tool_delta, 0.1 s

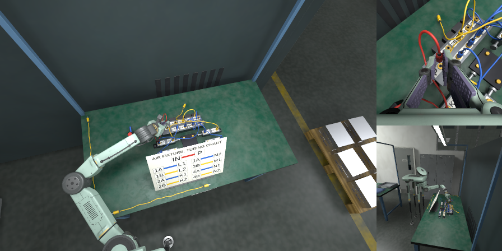R -59 1059 511, 36 71 60, 85 1 -53, 12. Base. Camera 1189, 7 90 43, 100 -8 0

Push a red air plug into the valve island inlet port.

R491501509500504502488 B500500500
